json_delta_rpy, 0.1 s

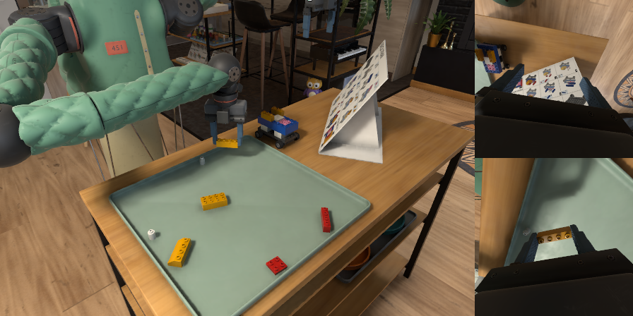R 576 105 89, 0 -1 -100, 70 71 0, 63. L 438 600 300, 0 0 -100, 0 100 0, 110. Base. Camera 1260 -321 558, -69 46 -55, 57 82 -3

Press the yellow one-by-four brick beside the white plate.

{"right": {"position": {"x": -7.5, "y": 17.4, "z": 4.8}, "rotation": {"roll": 0.1, "pitch": -0.1, "yaw": 3.8}, "grip": 0.48}}
